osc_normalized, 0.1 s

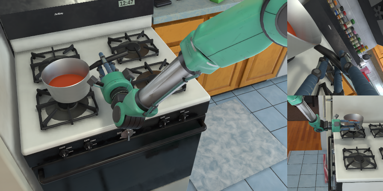R 772 484 1065, 100 -1 0, 0 18 98, 31. Camera -29 645 1644, 67 -27 -69, -37 -93 1

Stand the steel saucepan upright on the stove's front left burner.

[-0.003, 0.035, -0.054, 0.000, 0.000, 0.000, 0.66]
